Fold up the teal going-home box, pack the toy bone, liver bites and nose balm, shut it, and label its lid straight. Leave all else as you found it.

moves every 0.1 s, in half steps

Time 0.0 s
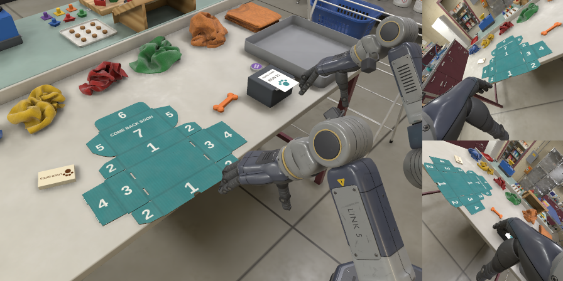C544 R574644443500600500413500549096t515488623i521606624m504606625r487607622l472604602e616638375 L522639358500600500587500451096t515512623i521394624m504394625r487393622l472396602e562633284

R503500501 L503498501
Rt507504501i500503499m500501500
R503498501t537527501i501509496m500509499r500504499
Rt558557487i503525486m500522495r499513495l497504497
Rt552583467i505531479m500539482r497528485l494509493
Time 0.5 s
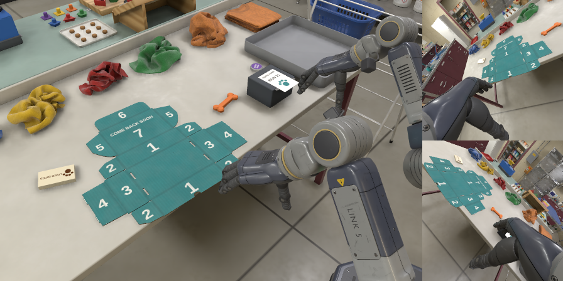C544 R574644443500600500413500549090t550510624i522614621m504616624r487611620l471605602e616638375 L522639358501600500587499451096t515512623i521394624m504394625r487393622l472396602e562633285

Rt513589453i505531475m500536479r495531480l490516486
Rt487564463l491516485
Rt479533481i501506493m501510491r498511489l493513486
Rt487511495r499505494l497506493
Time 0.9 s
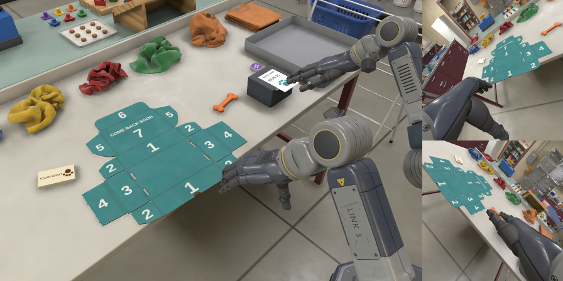C544 R574644443500600500413500549034t564598577i527643598m504652604r483642601l462619590e616638375 L522639358501600500587499451096t515512623i521394624m504394625r487393622l472396602e562633285

Rt492505498i500501499r500503497l498504495
Rt495503498i500500499l499502497 Lt507496501i500497499m500499500
Lt537473501i501491496m500491499r500496499
Ri500501498l499502497 Lt558443487i503475486m500478495r498487495l497496497
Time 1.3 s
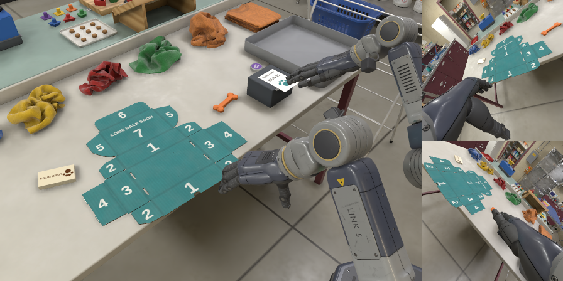C544 R574644443500600500413500549029t556604575i526641599m505653602r482645597l461621588e616638375 L522639358501600500587499451096t526506625i521392623m504392625r487392621l472396602e562633285

Lt552417467i505469479m500461482r496472485l494491493
Rl500502497 Lt512411453i505469475m500464479r496469480l490484486
Rl500502497 Lt487436463m500480487l491484485
Li501494493m500491492r498488488l493487486
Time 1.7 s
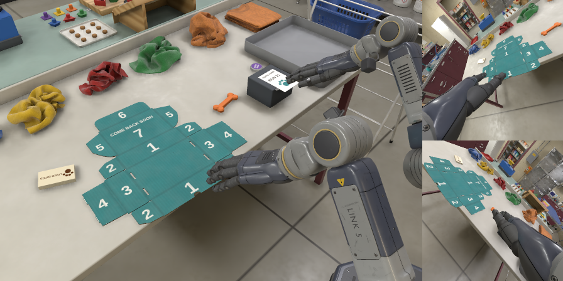C544 R574644443500600500413500549030t556604574i527643597m505653602r482645598l461621588e616638375 L522639358501600500587499451040t571410582i526358599m504351606r483360603l464384593e562633285

Lm501496496l497494493
Lt491495499i500499499r499497497l498496495
Lt494497499i500499499l499498497
R500496504503500503500 Li500499499m500499499
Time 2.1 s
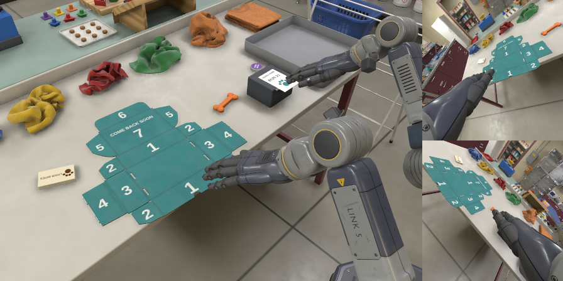C544 R574644443500600500413500549030t556604574i527643597m505653602r482645598l461621588e616638375 L522639358501600500587499451030t557397576i526358599m505347602r482355597l461379587e562633285

R495488509507498506500e497510508 Lt499499498i500499498l499498497
R490480513512496508500e493518516
R486474519517496510500e493524520 Li500499499l499498497
R480468521520496513500e493528525 Li500500499l500498497
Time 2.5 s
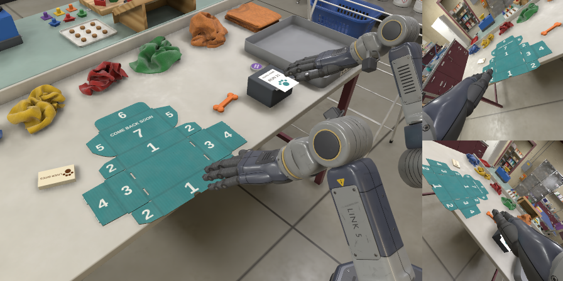C544 R571640446494599509412491547030t556604574i527643597m505653602r482645598l461621588e615642378 L522639358501600500587499451029t555396574i526359600m505346602r482355597l460379588e562634285

R477462518524494516500e494536533
R474456515528490517500e495540535 Li500499498
R470454512533486517500e496542538
R465454505536484516500e497548546
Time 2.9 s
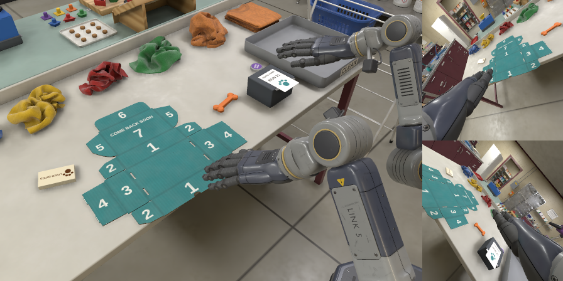C544 R564631450481594529411471536030t556604574i527643597m505653602r482645598l461621588e614650385 L522639358500600500587500451029t556396574i526358598m505346602r482355597l461379588e562633285

R463454493538480515500e501552551 Li500499499
R459458480541476516500e505554556
R457466468540472514500e509556561
R456478455539468510500e513552564
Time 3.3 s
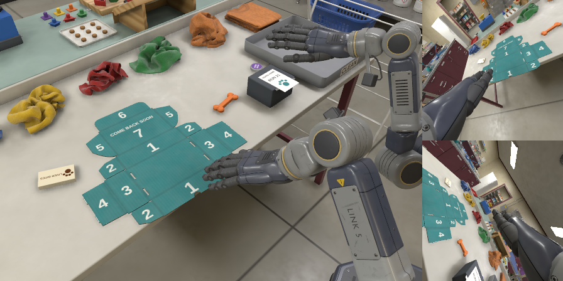C544 R554621447464578551412454508030t556604574i527643597m505653602r482645598l461621588e614662397 L522639358501600500587499451030t556396574i527357597m505346602r482355597l461379588e562634285

R457486446535466512500e516548567
R459492441529464512500e517542573
R463494440522464511500e512530579
R468492446513464512500e508520583
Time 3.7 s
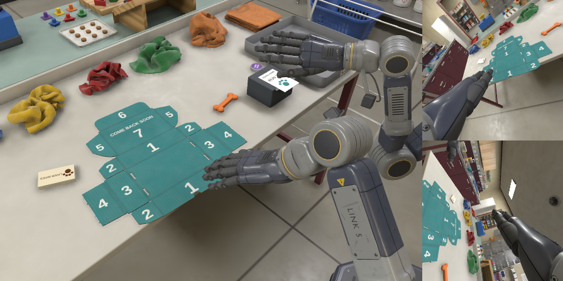C544 R543618434444561555418449473030t556604574i527643597m505653602r483645598l461621588e618670413 L522639358501600500587500451030t556396574i527357597m505346602r482355597l461379588e562633284

R475488454507466512500e505510588
R482488462500468511500e504500591
R488494470497472508500e509494591
R494504479493474503500e513490592
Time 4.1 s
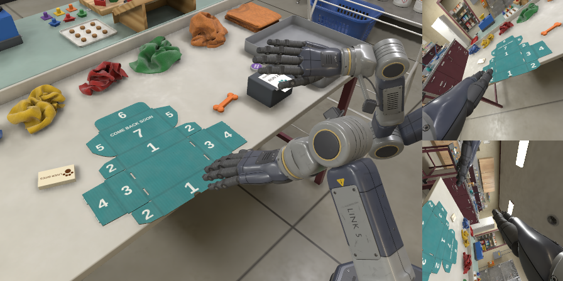C544 R537617424428555542431445453030t556604574i527643597m505653602r483645598l461621588e619671433 L522639358501600500587500451030t556396574i527357597m505346602r482355597l461379588e562633284

R498516484490474497500e520486591
R504530488490476491500e527486588
R508544493488480486500e534486583
R512556497486482482500e538486579
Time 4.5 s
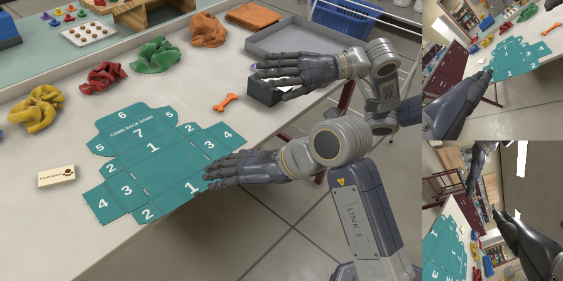C544 R537624420426563524436446445030t556604574i527643597m505653602r483645598l461621588e625668452 L522639358501600500587500451030t556396574i527357597m505346602r482355597l461379588e562633284

R517562504483486479500e544486573
R521566509482488477500e548486565
R526568511481490475500e549488558
R529568514481494473500e549488552
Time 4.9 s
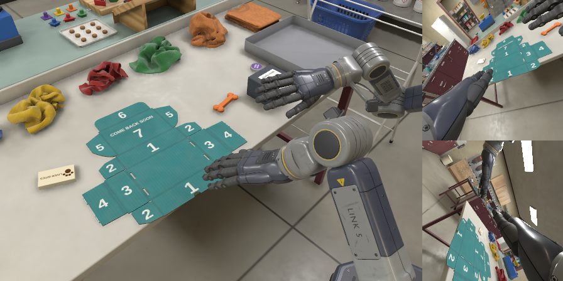C544 R542640421437577508432450446030t556604574i527643597m505653602r483645598l461621588e635666467 L522639358501600500587499451030t556396574i527357597m505346602r482355597l461379588e562634284

R530564516479498474500e547486546
R530560516479500474500e546488540
R532554515480500476500l499502497e543490532
R530546516483502479500e541490527
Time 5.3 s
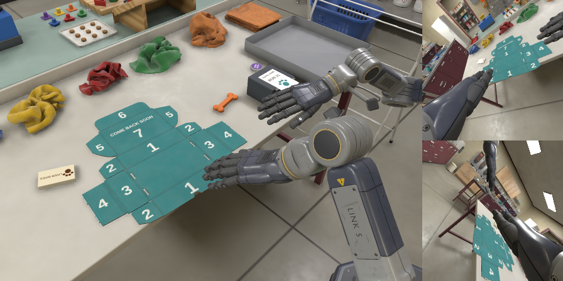C544 R549654423453588495424456453030t556604574i527643597m505653602r483645598l461621587e646663476 L522639359501600500587499451030t556396574i527357597m505346602r482355597l461379588e562634284

R528540515484502483500e534490521
R524534512485502484500e528492517
R521526509488502487500e522494513
R516518507492502490500e515494509
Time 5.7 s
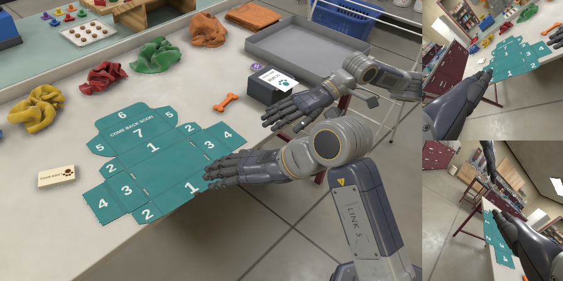C544 R554662426464592486418461459030t556604574i527643597m505653602r483645598l460621588e653662480 L522639359501600500587499451030t556396574i527357597m505346602r482355597l461379588e562634284

R510510504495502493500e509496505
Ll499498497
hold
R502500499
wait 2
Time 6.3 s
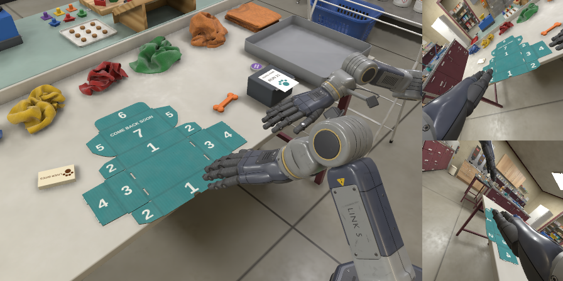C544 R555664426466593484416463460030t556604574i527643597m505653602r483645598l460621588e654661480 L522639359501600500587499451030t556396574i527357597m505346602r482355597l460379588e562634284

hold
hold
R504498500
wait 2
L503502501501504502500
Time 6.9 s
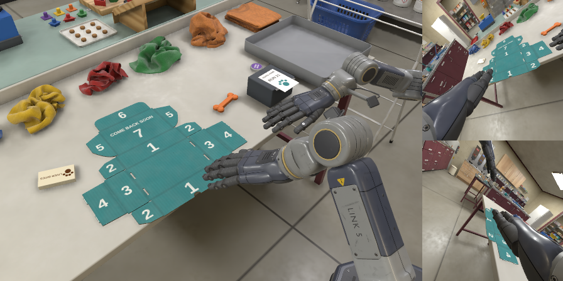C544 R556664426466593484416463460030t556604574i527643597m505653602r483645598l460621587e655661480 L522639359500600500587500450030t556396574i527357597m505346602r482355597l460379588e562634284

L504522505509522507500
L508544510516540513500
L508552510519548516500
L506554510519550516500
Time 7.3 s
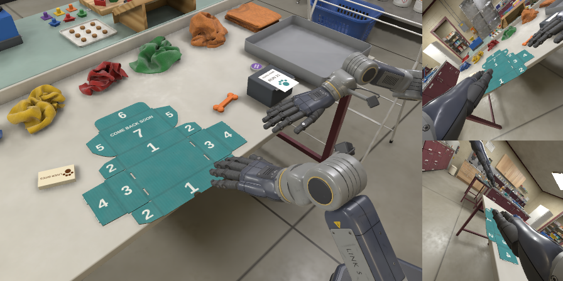C544 R556664426466593484416463460030t556604574i527643597m505653602r483645598l460621587e655661480 L523649361493599513567515427030t556396574i526357597m505346602r482355597l460379588e570649282

L507554512521550515500
L507554512521550515500e554576511
L504556511520550518500
L504552511519546516500
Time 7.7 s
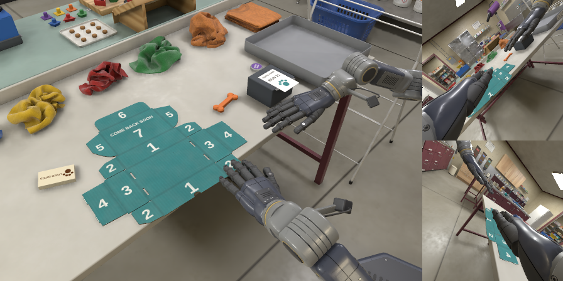C544 R556664426466593484416463460030t556604574i527643597m505653602r483645598l460621587e655661480 L523661365490594532533534412030t556396574i526357597m505346602r482355597l460379587e582666285

R502498499 L503530507513528510500
hold
hold
L504498499498500501500
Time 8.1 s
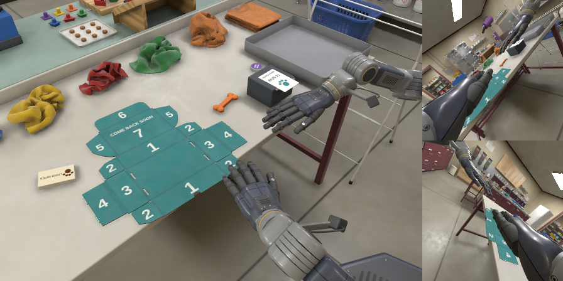C544 R556664426466593484416463460030t556604574i527643597m505653602r483645598l460622587e654661481 L523664366490592537525538411030t556396574i526357597m505346602r482355597l460379587e584670287

hold
B502504497
Rl500502497 B505511493
B508520488
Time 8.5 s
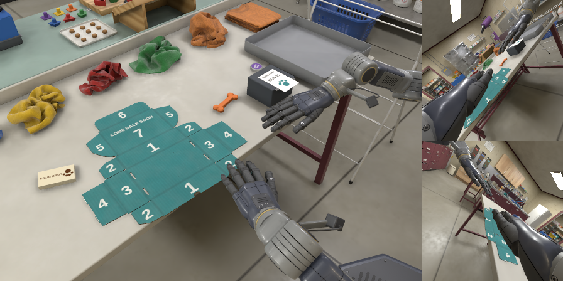C544 R554664426466593484416462461030t556604574i527643597m505653602r483645598l460622587e654661479 L521663366490593536523538410030t556396574i526357597m505346602r482355597l460378587e582670286

L497502497 B512528484
B515534479
B518540475
B521546471
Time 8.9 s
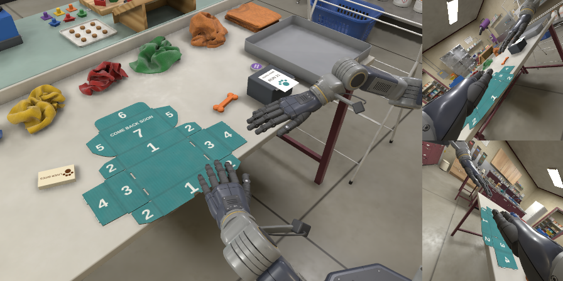C544 R544664423465593487413463467030t556604574i527643597m505653602r483645598l461621587e648661470 L507664365493593537517538409030t556396574i526357597m505346602r482355597l460378587e564670282

B524551468
Ll500498497 B525555466
B526558464
B528560463
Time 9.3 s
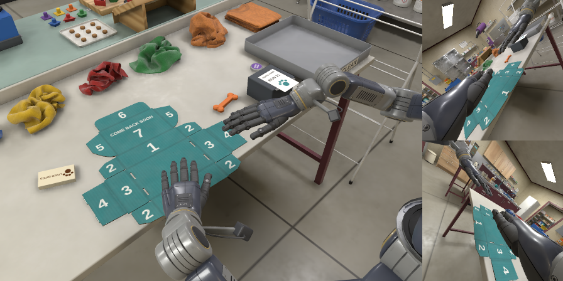C544 R528664420464593491410463477030t556604574i527643597m505653602r483645598l461621587e637661456 L485664367497593538507538408030t556396574i526357597m505346602r482355597l461378587e533670278

B529561462
B529561462
B528561462
B527559463
